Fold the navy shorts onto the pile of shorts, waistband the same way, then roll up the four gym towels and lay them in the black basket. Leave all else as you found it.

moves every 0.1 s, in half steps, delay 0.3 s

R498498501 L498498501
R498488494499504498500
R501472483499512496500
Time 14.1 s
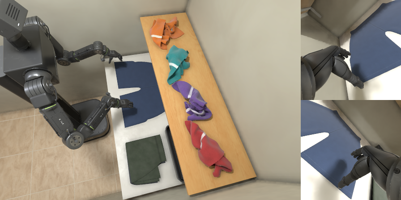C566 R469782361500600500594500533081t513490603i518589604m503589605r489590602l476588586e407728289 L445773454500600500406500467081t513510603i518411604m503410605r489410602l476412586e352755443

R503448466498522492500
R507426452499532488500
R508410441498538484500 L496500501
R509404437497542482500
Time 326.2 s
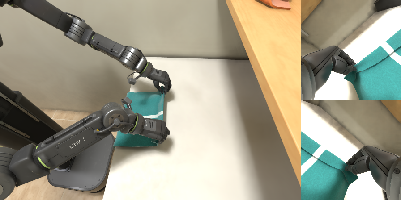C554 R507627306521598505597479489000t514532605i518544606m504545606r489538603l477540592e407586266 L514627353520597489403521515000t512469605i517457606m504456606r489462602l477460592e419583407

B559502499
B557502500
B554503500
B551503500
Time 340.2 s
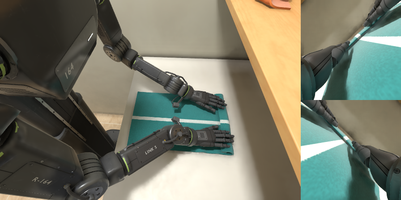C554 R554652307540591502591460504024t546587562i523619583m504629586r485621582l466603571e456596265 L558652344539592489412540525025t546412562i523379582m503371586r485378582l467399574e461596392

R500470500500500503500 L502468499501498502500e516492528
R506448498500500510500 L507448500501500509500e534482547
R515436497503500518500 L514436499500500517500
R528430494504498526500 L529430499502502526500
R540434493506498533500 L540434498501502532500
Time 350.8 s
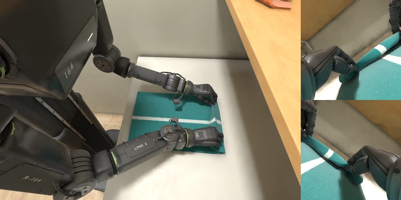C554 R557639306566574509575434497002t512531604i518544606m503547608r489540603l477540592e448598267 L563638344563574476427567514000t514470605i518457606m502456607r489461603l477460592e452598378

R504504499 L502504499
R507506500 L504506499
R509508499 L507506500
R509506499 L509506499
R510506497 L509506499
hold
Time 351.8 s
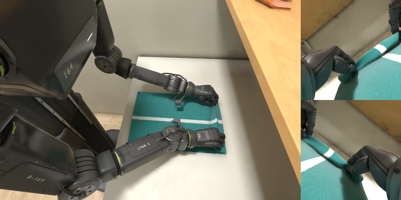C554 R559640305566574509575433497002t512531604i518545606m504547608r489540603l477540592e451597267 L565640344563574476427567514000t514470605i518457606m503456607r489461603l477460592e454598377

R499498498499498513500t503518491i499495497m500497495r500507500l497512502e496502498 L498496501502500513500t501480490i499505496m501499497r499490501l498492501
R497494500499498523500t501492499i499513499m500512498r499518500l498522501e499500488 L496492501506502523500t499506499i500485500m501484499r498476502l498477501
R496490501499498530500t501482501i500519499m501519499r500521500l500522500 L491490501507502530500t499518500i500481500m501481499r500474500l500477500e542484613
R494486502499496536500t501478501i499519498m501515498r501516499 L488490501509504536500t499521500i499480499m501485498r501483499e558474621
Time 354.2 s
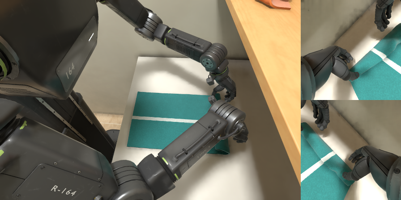C554 R564630305489599508599510505040t513513604i518566605m503565605r490566602l477567592e482584257 L569630344488599494404490527040t513487604i518434605m503434605r490434602l477432592e496580403

R510504497499500506500t500511500i500489500m500489500r500489500l500489500 L512504499501500504500t500489500i500511500m500511500r500511500l500511500
R520512498500498510500t500510499i500495499m500498499r500495500l500495500 L520512498503502510500t500495500i500502500m500501500r500505500l500505500
R528520497499498516500t499500500i500498500m500499500 L526522496505502516500t501482496i499508499m500504499r500504500l500504500
R526532498500498520500t499501500i500497500m500497500r500497500l500497500 L525532497507502520500t500499500i500503500m500503500r500503500l500503500
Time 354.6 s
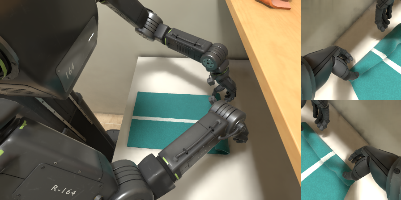C554 R564630305489599508599511505034t513516604i518563606m503562605r490563602l477564592e483584257 L569630344487599494404489527035t513485604i518437605m503437605r490437603l477435592e496580403

R518538497499498523500t500502500m500496500 L518540497505502521500t500499500
R507542500500498520500t500503500m500496500 L507542500506502518500t499504502i500501501m500504501
R502540499499498516500t501512497i500493498m500497499r500499500 L500540500503502515500t501489497i500506499m500502499
R497534500498498511500t503525491i499486495m500493498 L496534498504500512500t500500501i500501500m500501500
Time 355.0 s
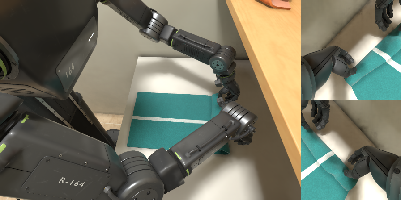C554 R568634305480598508598520506023t512521604i518557605m503557605r490557602l476559592e488581261 L573634343478598497406480527018t513474603i518444605m504443605r490444603l477442592e501578398

R494526499499500508500t500499500i500499500m500500501r500499500l500499500 L497526500503500508500
R496518498499500506500t499491503i500506502m500502501r499500500l501500500 L496516498
R497508500m500503501r500501500 Lt500503500
Rr500501500l500501500 L497504500
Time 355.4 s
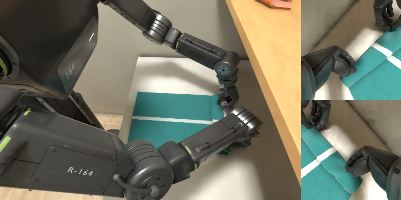C554 R568641305470595507595529507000t514537600i517546603m503552604r490555602l476556592e492578266 L574640343470595499408471528013t513472604i518447605m504445605r490445603l477443592e504578392

Rt500496501i500506501m500503501 L497502500
Rm500504502 Lt500502500
Rt500497501i501507502
Rt500502501i501503502m500500502r500497500l500497500 Lt500499500i500502500m500503500r500504500l500503500
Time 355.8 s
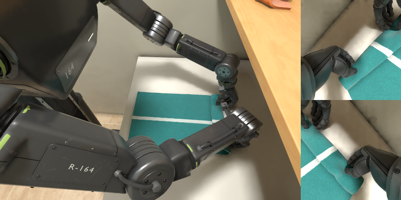C554 R568642305469595507595531507013t513526604i517550604m504552604r490555602l477556592e493577267 L573642343469595500409470528017t513475604i518446605m504445605r490445603l477443592e505577391

Rt500505500i500499501m500497501r500495500l500495500 Lt500497500i500504500m500505500r500506500l500505500
R497504500t500506500i500498501m500496501r500495500l500494500 Li500504500m500505500r500506500l500506500
Rt500507499i500496500m500495500r500495500l500494500 Lt500497501i500505500m500505500r500506500l500506500
Rt500506499i500497500m500495500r500495500l500494500 Lt500496500i500505500m500505500r500506500l501506500
Rt500506499i500496500m500495500r500495500l501494500 Lt500495500i500505500m500505500r500506499l501506500
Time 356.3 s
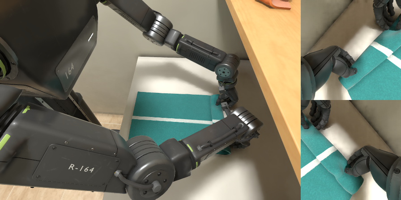C554 R568642305469595507595531507011t513527605i518550605m504550605r489552602l476553592e493577267 L573642343468595500409470528013t513474604i518448605m504448605r490449603l476447592e505577390

Rt500505500m500495500r500495500l501494500 Lt500494500i500506500m500506500r500506499l500506500
Rt500504500i500497501m500495500r500494500l500494500 Lt500498499i500507499m500506499r500506500l500506500
Rt500504500i500497500m500495500r500494500l500495500 L497502500t500498499i500508499m500507499r500505500l500505500
Rt500506500i500496499m500495500r500495500 Li500508498m500508499
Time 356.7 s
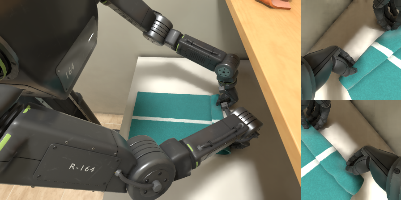C554 R568642305469595507595531507000t513533604i517544605m504544605r489546602l477546592e493577268 L574642343468595500409470528009t513474605i518452606m503453606r490456602l477454592e505578391

Rt500507500i500496499 L497502500
Rt501512495i500495498m500497498 Lt501479493i498509496m501506496
Rt503530486i498485493m501491495 Lt503463483i497517491m501510493
Rt506543474i497478487m501487492 Lt506454473i497523487m502513491
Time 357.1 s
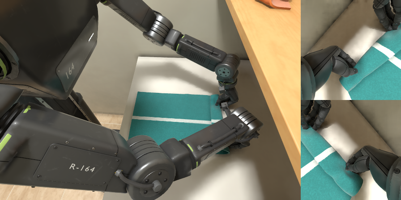C554 R568642305469595507595531507000t512534606i518542605m504540606r489539603l477540592e493577268 L574642343469595500409470528006t513476605i519457606m503458607r489461602l477460592e505578390

Rt508544471i496476486m502487492 Lt506458474
Rt508538473
Rt507535474 Li497524486
Rt507534475 Lt506460474i497525486m503514492
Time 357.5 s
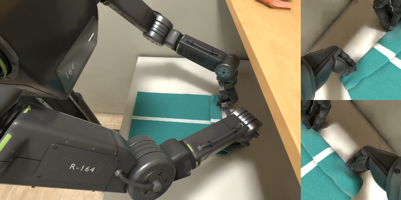C554 R568642305469595507595531507000t511544603i518540605m503539605r489539603l477540592e493577268 L574642343468595500409470528000t513470604i518459605m504458606r490462602l477460592e505578390

hold
R497500500 Lt506459473m503514492
Lm503514492
R497496500501500494500 L497496500499500496500
R494490499501502487500 L496490501496500488500i496525485
R493484497501502477500 L494484502494498477500
R492476499501504467500 L494476502492496469500
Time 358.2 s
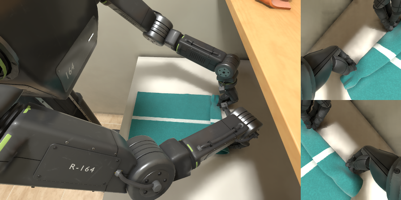C554 R568642305469595507595531507000t512546602i518541605m503538605r489539603l477540592e493577267 L574642343468595500409470528000t514469604i518459605m502460606r490462602l477460592e505578390

R487474499502504459500 L491474501490496463500e460516547
R486474501503504456500 L491472501490496458500
R484478499503502456500 L490476500488498457500t505459473
R486480501503504456500 L487478499488496457500
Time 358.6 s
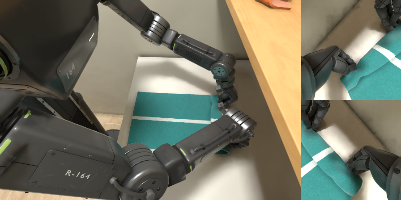C554 R568641305478597507598521506000t512547602i518541605m503538605r489539603l477540592e489581264 L573640343477597497406479528000t514468604i518459605m503460606r490462602l477460592e501579395

R484482499503504456500e444526477 L486482501488496457500
R483484500503504456500t501491503i499501500m500503500r500503500l500501500 L483484500488496457500
R483486500504504455500t501489503l500504500 L483486500488496457500
R483488500504504455500m500503500r500503500 L483486500487496455500
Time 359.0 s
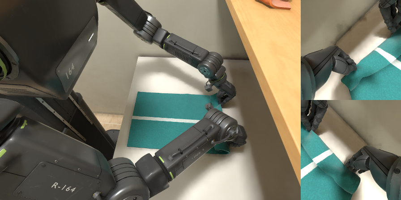C554 R567637305502600508600497504000t512547602i518541605m503538605r489539603l477540592e479587258 L573637344500600491404502526000t514468604i518459605m503459606r490462602l477460592e493582402

R483490500504504455500t502503498i499493498m501499499 L483488500487496455500
R484490502502504454500t503513493i498488495m501496497 L483490500488496457500
R484494502502504454500 L483494500488496457500
R483496500502504454500t503510495e435524540 L484496502488496457500
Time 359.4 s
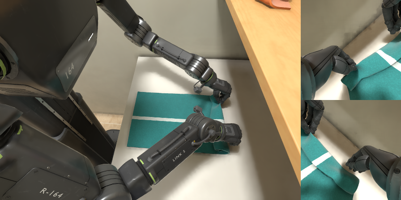C554 R565635305527596510596473502000t512545602i518543605m503540605r489541602l477543592e470591256 L572634344524596485406527523000t514468604i518459605m503459607r490462602l477460592e482587404

R483498500502504454500t504512494i499488495e440520541 L482498503490496455500
R483502500503504456500t504513493e451514538 L482500503490496455500
R484506502502502459500t504512494e470508524 L482504503490496458500
R484506502502502462500t504509496i501489496m501496498e489502505 L484508502490496463500
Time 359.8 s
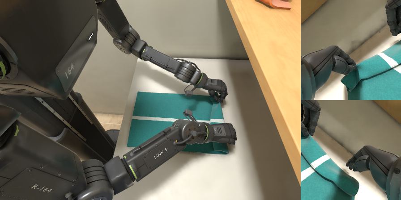C554 R564633305549586510587450499000t511546601i517542605m503540605r489542602l477544592e459595261 L570632343546586479415549518000t514467604i518459605m503459607r490462602l477460592e469593399

R488504504502502469500i501490496m501497498 L484510502493496470500
R490502503501500474500t503504498i500493497m501498499 L487508499495496476500
R494500502503500483500t500492503i498500500m500502501
R496500501500500490500 L494500499499498491500
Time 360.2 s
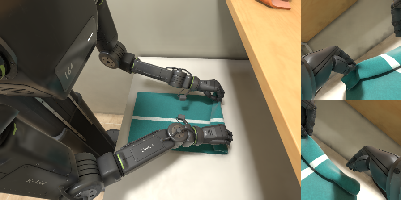C554 R562633305568573509573432497000t511545601i517542605m503540605r489542602l477544592e453597265 L569632344565572475429569513000t514467604i518459605m502459607r490462602l477460592e456598381

Rt501494502
R498498501t502502499i499495498m500499499
Rt502503499i499494498
Rt503509496i498490496m500497498
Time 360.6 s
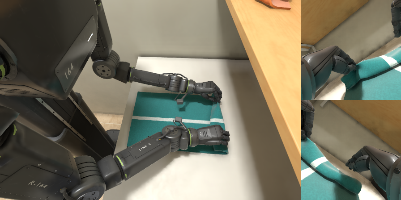C554 R561633305576564509565424496000t512544602i518542606m503540605r489542602l477544592e454596263 L568633344572565475436576511000t514467604i518459605m502459607r490462602l477460592e452598369

Rt503511494i498489495m501496498
Rt502502500i499494498m501499500
Rt503504498i500493497m501498499
Rt503508496i499491496m500497498
Rt502503498i499493497m500498499
Rt503512493i498489495m501496497
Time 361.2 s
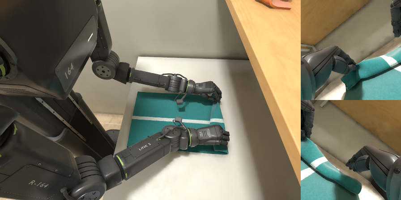C554 R562633305576564509564424496000t512545602i518542606m503540605r489542602l477544592e454596263 L567633344572564475436576511000t514467604i518459605m502459607r490462602l477460592e452598368

Rt504516491i498487494m501495497
Rt504521487i496485493m501493496
Rt505523484i496484492m501492496
Rt504515491i498487494m501495497
Rt502493503i499500500m501501500
Rt502496502i499499499m501500500
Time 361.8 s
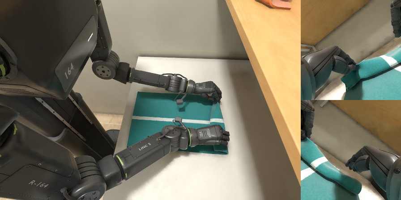C554 R562633305576564509564424496000t512547600i518540605m503540604r489542602l477544592e454596263 L567633344572564475436576511000t514467604i518459605m502459607r490462602l477460592e452598368

Rt504510495i499490496m501496498
Rt505519488i498485492m501493496
hold
Rt501496502i497500500m501500500
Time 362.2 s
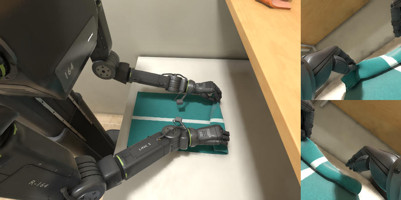C554 R562633305576564509564424496000t511546601i518540605m503540605r489542602l477544592e454596263 L567632344572564475436576511000t514467604i518459605m502459607r490462602l477460592e452598368

Rt505517489i498488494m501494497
Ri498487493m501493496
Rt503509496i499491496m501496498
Rt504503499i499495498m502498499
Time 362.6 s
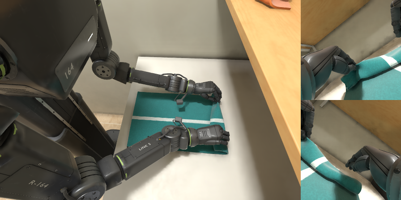C554 R562633305576564509564424496000t512548600i518540605m503540604r489542602l477544592e454596263 L567633344572564475436576511000t514467604i518459605m502459607r490462602l477460592e452598368

Rt504508496i498493497m502497498
Rt501488505i498503501m500502501
Rt503502499i500494497m500498499
Rt504507497i501491496m501495498
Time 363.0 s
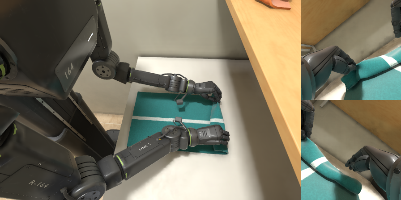C554 R562633305576564509564424496000t512549600i518540605m503540604r489542602l477544592e454596263 L567633344572564475436576511000t514467604i518459605m502459607r490462602l477460592e452598368

Rm501496498
Rt503509495m501496498
Rt500488505i498504502m500502501
hold
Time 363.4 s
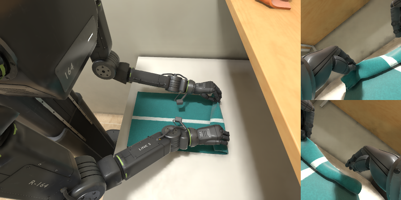C554 R562633305576564509564424496000t512549600i519538604m503540605r489542602l477544592e454596263 L567633344572564475436576511000t514467604i518459605m502459607r490462602l477460592e452598368

Rt500488504
hold
hold
R502498499500500507500t501487504i500504501m500506501r500504500l499504500
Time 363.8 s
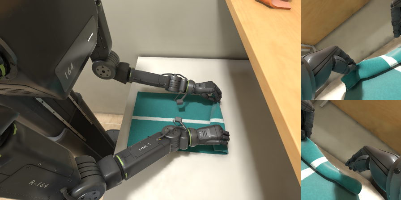C554 R562633305576564509564424496000t512547602i519542606m503540605r489542602l477544592e454596263 L567633344572564475436576511000t514467604i518459605m502459607r490462602l477460592e452598368

R503496498499498516500t501479504i500511501m499514501r500510500l498510501e492502506
R509492499499498526500t501473504i500518501m500517502r500514500l500514500e493502507
R512488499497496534500t501472504i500517501m499519502r500515500e506498495
R513488501499496540500i500515501l501507499e528492477
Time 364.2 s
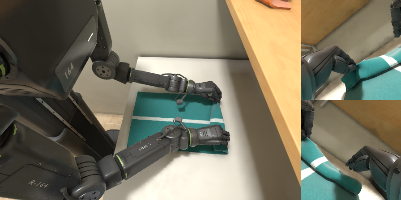C554 R562633305575565509566425496000t512546601i519542606m503540604r489544602l476546592e454597263 L567633344572564475436576511000t514467604i518459605m502459607r490462602l477460592e452598368

R513488501499496543500i499506499m501506499l501506499e547484459
R511494502498494546500m501502500
R511496502497494547500m501501500
R510498500497494547500l500501500
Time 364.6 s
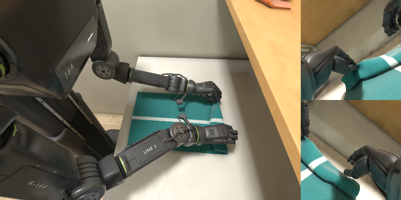C554 R563632305562578509578438497026t513520604i518558606m502559605r489560602l476559592e455596263 L567632344572564475436576511000t514467604i518459605m502459607r490462602l477460592e452598368

R508498501497494547500
R508500501497494547500
R508502501497494547500
R510502500498496546500
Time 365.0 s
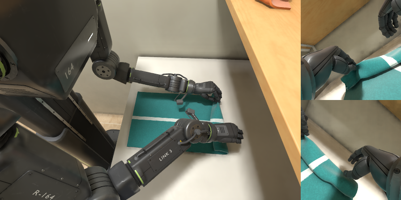C554 R565632305541591510591459500030t513518604i518561605m503560605r489561602l477563591e464593256 L567633344572564475436576511000t514467604i518459605m502459607r490462602l477460592e452598368

R510504500498496546500
R510506500498496546500
R507508500497496544500
R504512502498496541500
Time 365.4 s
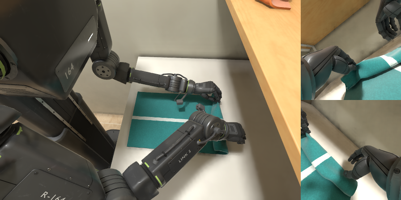C554 R566633305516598509599483503030t513518604i518561605m503560605r489561602l477563591e475588254 L567633344572564475436576511000t514467604i518459605m502459607r490462602l477460592e452598368

R503516500498496538500
R503518500498496531500
R501516502499498523500
hold
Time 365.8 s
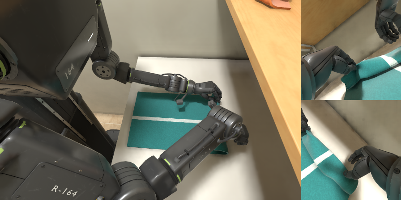C554 R567635305492599508600508505030t513518604i518561605m503560605r489561602l477563591e484583256 L567633344572564475436576511000t514467604i518459605m502459607r490462602l477460592e452598368

R498504501500500507500
hold
hold
hold
